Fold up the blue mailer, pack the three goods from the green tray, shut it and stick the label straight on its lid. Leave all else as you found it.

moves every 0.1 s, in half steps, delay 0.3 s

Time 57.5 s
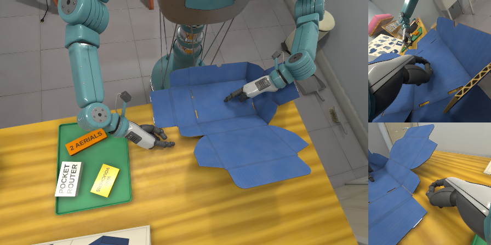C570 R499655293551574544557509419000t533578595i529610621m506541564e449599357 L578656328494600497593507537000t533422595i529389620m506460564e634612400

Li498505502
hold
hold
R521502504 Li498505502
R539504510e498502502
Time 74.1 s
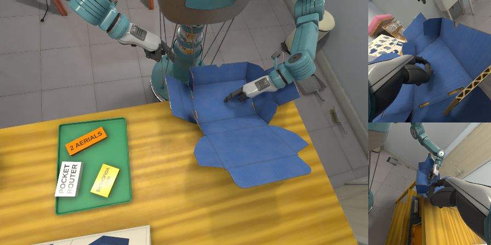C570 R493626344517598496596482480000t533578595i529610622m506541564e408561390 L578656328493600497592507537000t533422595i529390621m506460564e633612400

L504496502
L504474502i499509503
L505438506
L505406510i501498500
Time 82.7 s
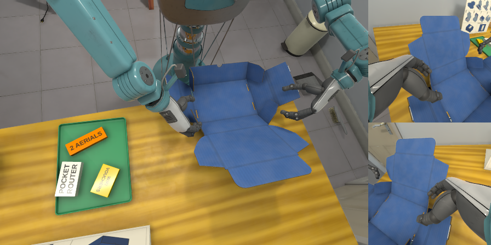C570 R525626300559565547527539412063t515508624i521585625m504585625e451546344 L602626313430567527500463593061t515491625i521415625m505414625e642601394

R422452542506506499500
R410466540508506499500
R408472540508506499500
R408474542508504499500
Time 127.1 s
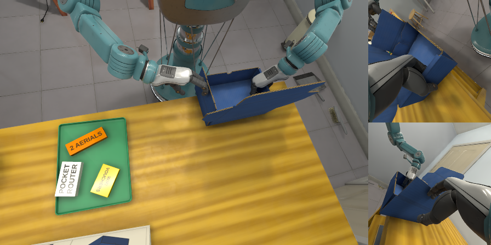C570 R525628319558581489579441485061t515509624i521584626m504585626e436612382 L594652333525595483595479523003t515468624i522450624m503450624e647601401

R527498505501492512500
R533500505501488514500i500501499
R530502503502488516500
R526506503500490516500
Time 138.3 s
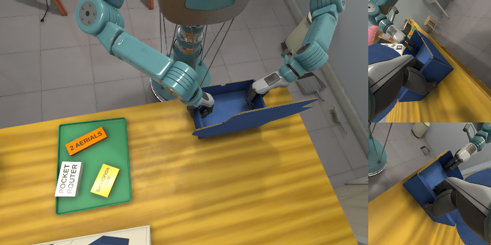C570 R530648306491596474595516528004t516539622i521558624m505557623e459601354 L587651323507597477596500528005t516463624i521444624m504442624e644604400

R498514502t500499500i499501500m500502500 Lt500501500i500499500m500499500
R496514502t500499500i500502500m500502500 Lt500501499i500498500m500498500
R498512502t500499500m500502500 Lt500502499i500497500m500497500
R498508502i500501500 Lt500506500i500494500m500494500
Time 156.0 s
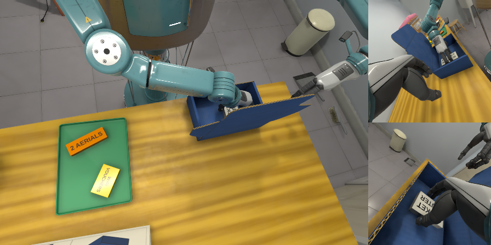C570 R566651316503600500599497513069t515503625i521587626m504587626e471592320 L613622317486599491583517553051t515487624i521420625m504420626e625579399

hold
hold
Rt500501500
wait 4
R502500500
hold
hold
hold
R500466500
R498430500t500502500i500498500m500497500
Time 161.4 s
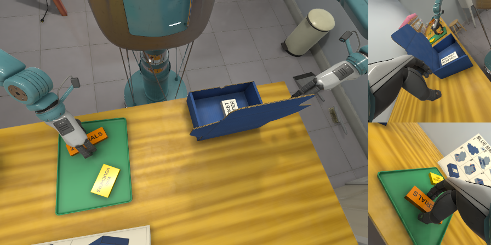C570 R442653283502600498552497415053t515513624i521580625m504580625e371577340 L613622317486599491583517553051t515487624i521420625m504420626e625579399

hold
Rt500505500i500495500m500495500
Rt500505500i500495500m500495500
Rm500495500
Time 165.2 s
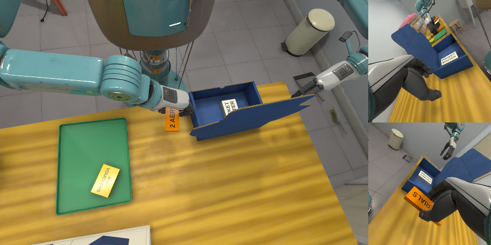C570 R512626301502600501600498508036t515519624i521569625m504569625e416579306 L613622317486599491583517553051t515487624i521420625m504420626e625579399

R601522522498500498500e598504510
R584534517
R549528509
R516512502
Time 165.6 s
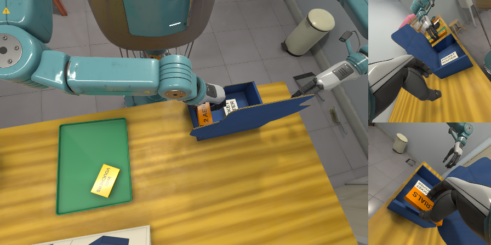C570 R536627307502600501599498513036t515519624i521569625m504569625e440580305 L613622317486599491583517553051t515487624i521420625m504420626e625579399

hold
hold
hold
hold
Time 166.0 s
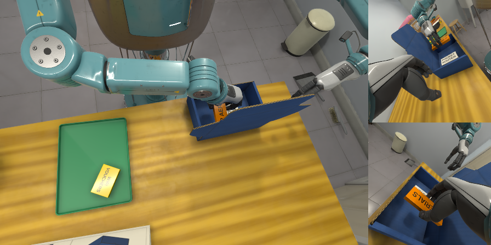C570 R548632309502600500599498513036t515519624i521569625m504569625e452582307 L614622317486599491583517553051t515487624i521420625m504420626e625579399

R500532498500494500500
R500566498500488500500
R498582498500484500500
R498576498500484500500
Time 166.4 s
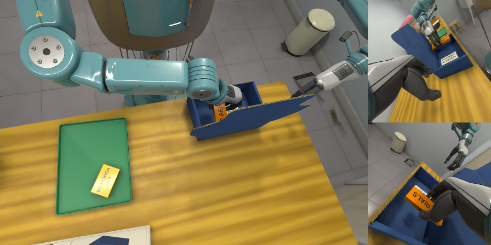C570 R548632309503600500599497513036t515519624i521569625m504569625e451582307 L613622317486599491583517553051t515487624i521420625m504420626e625579399

R498556498500490500500
R500532498
R502518500
R500516502t500508499i500495499m500497500
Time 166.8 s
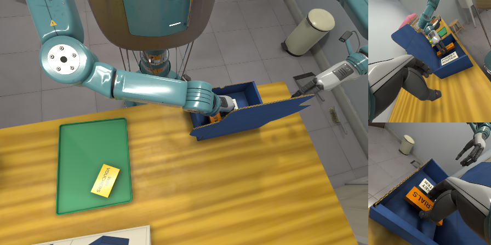C570 R547648308502600501597498524036t515519624i521569625m504569625e453590311 L613622317486599491583517553051t515487624i521420625m504420626e625579399

R500512500t500503500i500498500m500499500
Rt500499500i500501500m500501500
Rt500499500i500501500
Rt500498500i500502500m500502500
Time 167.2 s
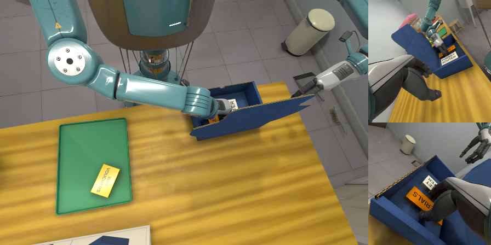C570 R547653308502600500597498524036t515519624i521569625m504570625e454593313 L613622317486599491583517553051t515487624i521420625m504420626e625579399

Rt500498500i500503500m500503500
Rt500494500i500507500m500507500
Rt500493500i500509500m500508500
Rm500507500
Rt500498500i500503500m500505500
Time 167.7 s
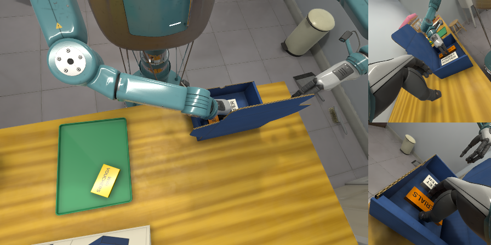C570 R547653308502600500597498524042t515516624i521573626m504572625e455593313 L613622317486599491583517553051t515487624i521420625m504420626e625579399

Rt500501500m500504500
Rt500503500m500501500
hold
Rm500499500
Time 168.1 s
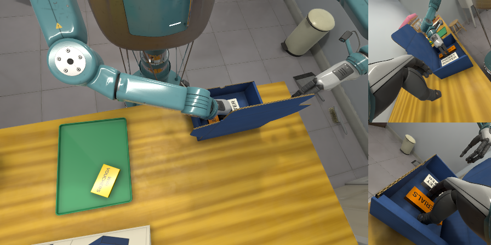C570 R547653308502600500597498524055t515510624i521580626m504580625e455593313 L613622317486599491583517553051t515487624i521420625m504420626e625579399

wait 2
R500466500
R500428500t500498500i500503500m500503500e490460479
R498400498t500493500i500508500m500508500e487444471
R488392499m500507500e481444472
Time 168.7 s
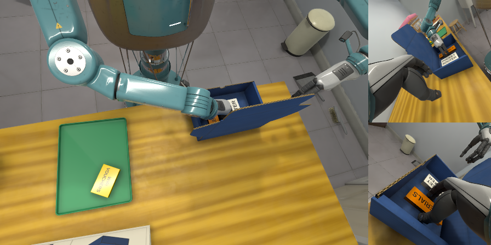C570 R547652308502600501597498524053t515513624i521580626m504581625e455593313 L613622317486599491583517553051t515487624i521420625m504420626e625579399

R453410493e449456473
R418438486e415472477
R392472483502504500500e392488485
R382492482502510500500
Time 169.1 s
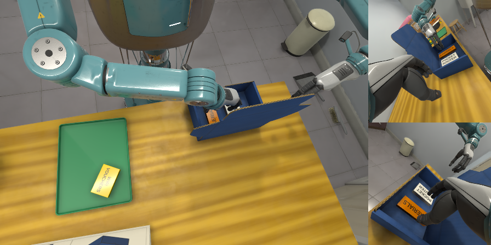C570 R546631308503600500597497524066t515507624i521587626m504588625e452583308 L613622317486599491583517553051t515487624i521420625m504420626e625579399

R379502480502514500500
R377506481502518502500
R379506476500522502500
R382504470500522502500
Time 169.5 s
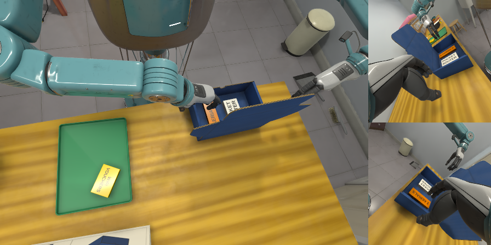C570 R523626304503600500598497520067t515506624i521588626m504588625e430579304 L613622317486599491583517553051t515487624i521420625m504420626e625579399

R393506453500522502500e405484536
R402504432502522500500e427480532
R415504414502522500500
R424502405500522500500
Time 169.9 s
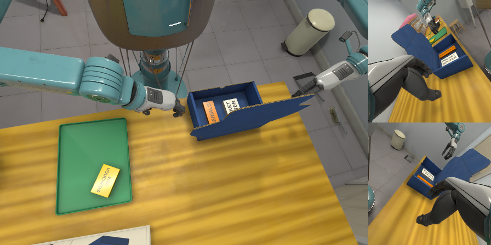C570 R498627299503600500600497504067t515506624i521588626m504588625e405579310 L613622317486599490583517553051t515487624i521420625m504420626e625579399

R428504403500522502500
R427504401500522502500
R427504401498522500500
R430506403498520500500
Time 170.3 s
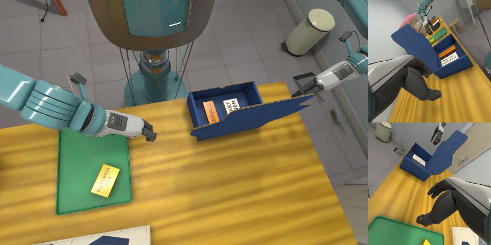C570 R480627281503600500599497488067t515506624i521588626m504588625e393576316 L613622317486599491583517553051t515487624i521420625m504420626e625579400

R437522412500518502500
R448536427500514502500
R469528457
R488510485498502500500
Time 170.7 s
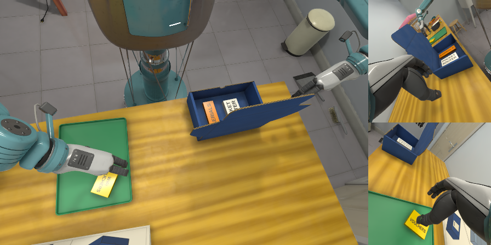C570 R465628260503600500596497473067t515506624i521588626m504588625e391576317 L613622317486599491583517553051t515487624i521420625m504420626e625579399

hold
hold
R502524500e504504500
R502548498e510514499
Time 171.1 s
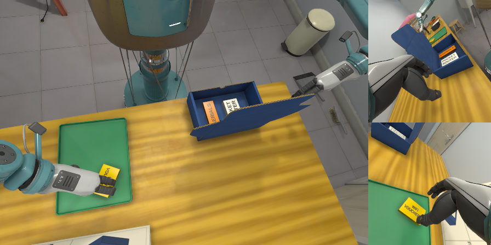C570 R459633252503600499595497469067t515506624i521588626m504588625e394578316 L613622317486599491583517553051t515487624i521420625m504420626e625579399

R502560498e514522499
R502558498
R500550500
R502540500
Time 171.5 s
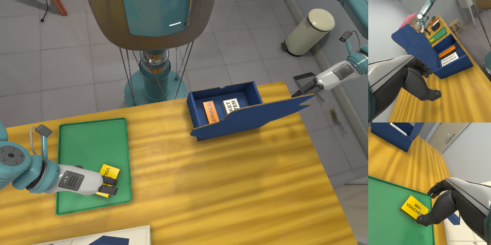C570 R459639252503600499595497469067t515506624i521588626m504588625e395579316 L613622317486599491583517553051t515487624i521420625m504420626e625579399

R500534500
R500532500
R500520500
R500508500
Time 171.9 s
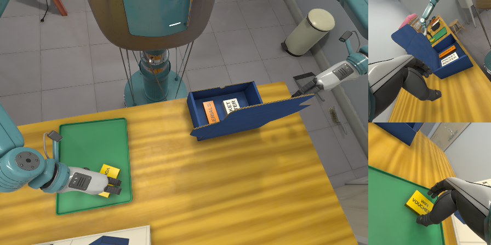C570 R459649252503600499595497469067t515506624i521588626m504588625e398584316 L613622317486599491583517553051t515487624i521420625m504420626e625579399

hold
Rt500506500i500496500m500495500
hold
Ri500496500m500495500
Rt500505500i500496500m500495500
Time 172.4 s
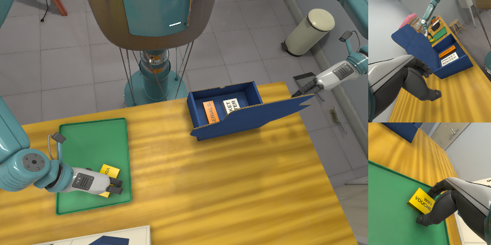C570 R459653252502600499595497469067t515506624i521588626m504588625e399586316 L613622317486599491583517553051t515487624i521420625m504420626e625579399

Rt500505500i500496500m500495500
Rt500505500i500495500m500495500
Rt500505500i500495500m500495500
Rt500505500i500495500m500495500
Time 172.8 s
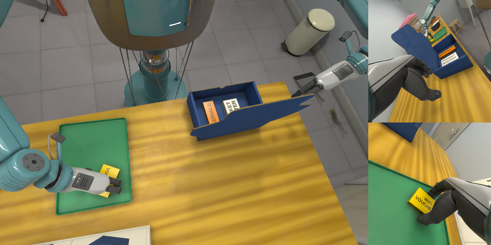C570 R459653252502600499595498469059t515509624i521583626m504582625e399586316 L613622317486599491583517553051t515487624i521420625m504420626e625579399

Rt500501500i500494500m500501500
Rt500503500i500498500m500499500
Rt500508499i500497499m500498499
Rt501513499i499495499m500496499
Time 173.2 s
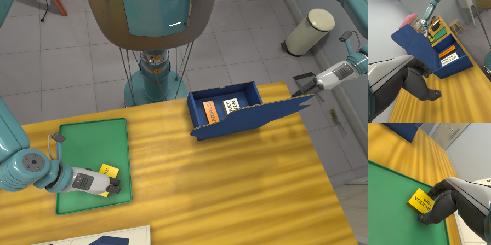C570 R459653252502600499595498469052t515511624i521578626m504577626e399586316 L613622317486599491583517553051t515487624i521420625m504420626e625579399

Ri499494499
Ri500493499m500496499
Rt501512499
hold
hold
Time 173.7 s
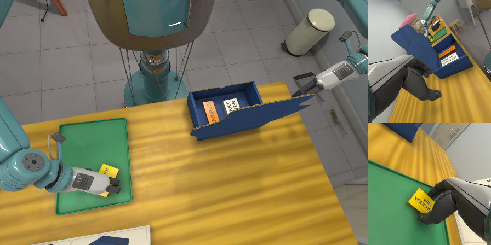C570 R459653252502600499595498469051t515512624i521577625m504577625e399586316 L613622317486599491583517553051t515487624i521420625m504420626e625579399

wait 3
R500484500
R500462500
R500424500
R504396504500498500500
R514390521500494500500e476448499
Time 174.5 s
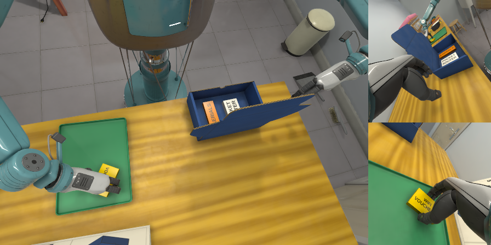C570 R459652252502600499595498469050t515512624i521577625m504577625e399586316 L613622317486599491583517553051t515487624i521420625m504420626e625579399

R530404541500488500500e478454500
R549440567500486500500e484472502
R565474586502484500500
R572494595502482500500
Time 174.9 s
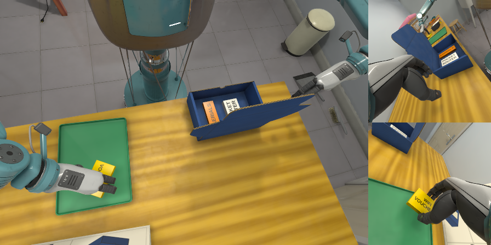C570 R461633254502600499595497470050t515512624i521577625m504577625e394578316 L613622317486599491583517553051t515487624i521420625m504420626e625579399

R572502597502482500500
R572504597500482498500
R572502595500484498500
R578502590502484500500e534506480
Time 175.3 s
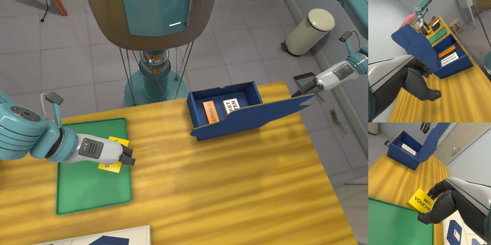C570 R473625270502600499598498482050t515512624i521577625m504577625e392574316 L613622317486599491583517553051t515487624i521420625m504420626e625579399

R585502584502482500500e551506473
R596502568500482500500e571510466
R606502551500482500500e591514464
R614502536500482498500e605512467
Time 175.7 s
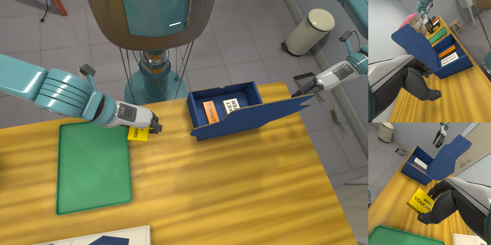C570 R489625290502600500600498493050t515512624i521577625m504577625e396576314 L613622317486599491583517553051t515487624i521420625m504420626e625579399

R617502526500482498500
R619502522500484500500
R619500522500484500500
R619500522500486498500
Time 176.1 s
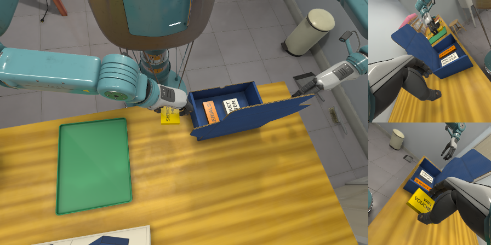C570 R511626302502600500600498507050t515512624i521577625m504577625e415578307 L613622317486599491583517553051t515487624i521420625m504420626e625579399

R617502522500490498500
R617502522500494498500e619494520
R617506522
R607520519
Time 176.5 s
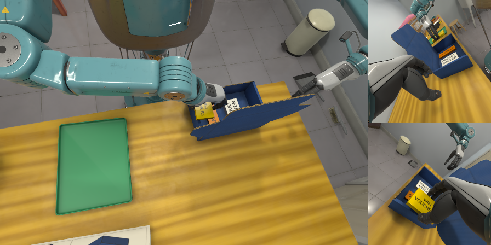C570 R536626307502600501598498519050t515512624i521577625m504577625e440580305 L613622317486599491583517553051t515487624i521420625m504420626e625579399

R588534517
R551526509
R518512502
R500502496
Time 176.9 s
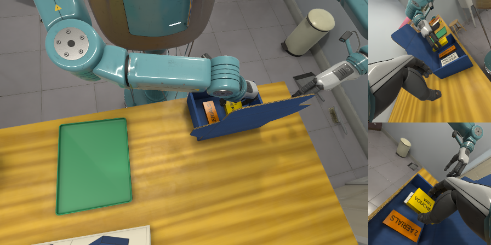C570 R560628312502600501598498522050t515512624i521577625m504577625e465579311 L613622317486599491583517553051t515487624i521420625m504420626e625579399

hold
hold
R500500500
R500512500
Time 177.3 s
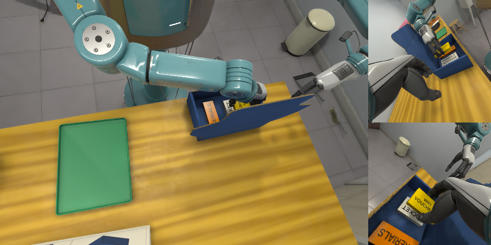C570 R567632313503600501598497521050t515512624i521577625m504577625e472581315 L613622317486599491583517553051t515487624i521420625m504420626e625579399

R500536500
R500552500
R500558500
R500548500
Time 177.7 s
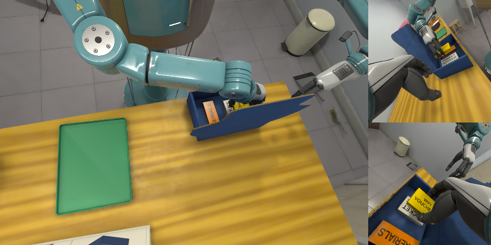C570 R567634313503600501598497521050t515512624i521577625m504577625e472581316 L613622317486599491583517553051t515487624i521420625m504420626e625579399

R500534500
R500522500
R500518500t500512499i499493499
R500512500t500506500i500496500m500498500
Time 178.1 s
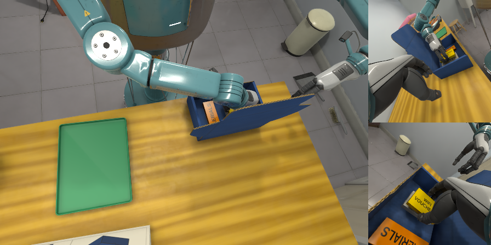C570 R567644313503600501598497521050t515512624i521577625m504577625e473587319 L613622317486599491583517553051t515487624i521420625m504420626e625579399

R500506500t501500500i501500500m500499500
Rt500499500i500501500m500501500
Rt500499500i500502500m500502500
Rt500498500i500502500m500503500
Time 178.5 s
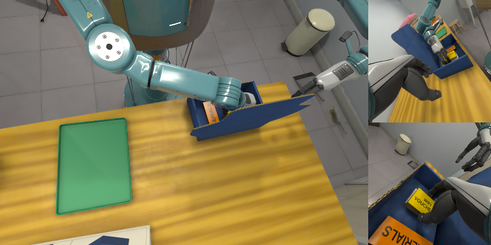C570 R567648313503600501598497521051t515511624i521577626m504577625e474589320 L613622317486599491583517553051t515487624i521420625m504420626e625579399

Rt500497500i500503500m500503500
Rt500493500i500509500m500509500
Rt500496500
Rt500499500
hold
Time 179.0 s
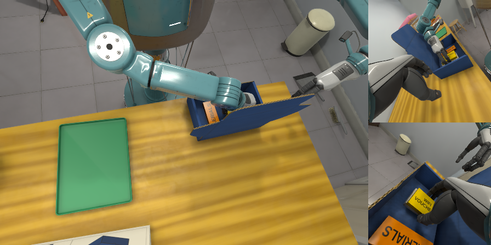C570 R567648313503600501598497521058t515508624i522580626m504581625e474589320 L613622317486599491583517553051t515487624i521420625m504420626e625579399

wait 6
R500466500e496476484
R500432500t500504500i499498500m500497500
R498408498t500506500i499495500m500495500
R490404499t500506500m500495500
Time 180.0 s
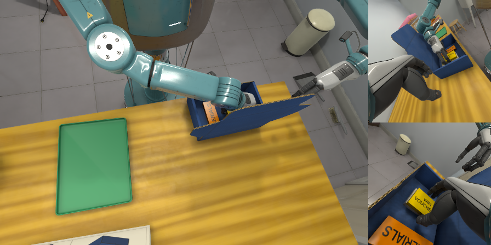C570 R567648313503600501598497521067t515505624i522588626m504588625e474589320 L613622317486599491583517553051t515487624i521420625m504420626e625579399

R464414498t500505500i500495500m500495500e457440456
R433434495i500498500m500499500e431452451
R411454491t500512499i500493499m500496499e411478457
R402468490t500502500i500498500m500499500e404496468
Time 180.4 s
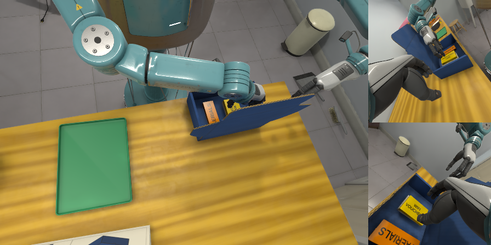C570 R566631313503600500598497521058t515510624i521584626m504584625e471580314 L613622317486599491583517553051t515487624i521420625m504420626e625579399

R400474490t500498500e403494474
R398476490i500502500
R398476488
R400476484
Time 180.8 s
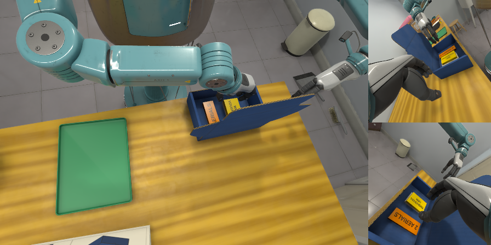C570 R549620311503600500598497521046t515518624i521578625m504580625e453574306 L613622317486599491583517553051t515487624i521420625m504420626e625579399

R401474478
R401474474
R403474472e411480511
R403474472e415482517
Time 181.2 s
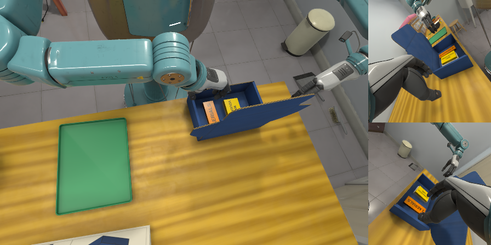C570 R528614309504600500598496521052t515513624i521580625m504581625e432572303 L613622317486599491583517553051t515487624i521420625m504420626e625579399

R405474472e420484522
R404474470
R404472470
R411474473
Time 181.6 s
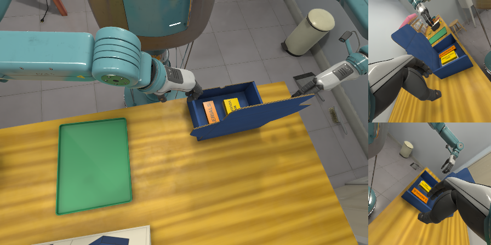C570 R508608303503600500598497521052t515513624i521580625m504581625e413569305 L613622317486599491583517553051t515487624i521420625m504420626e625579399

R444484484
R479496494
hold
hold
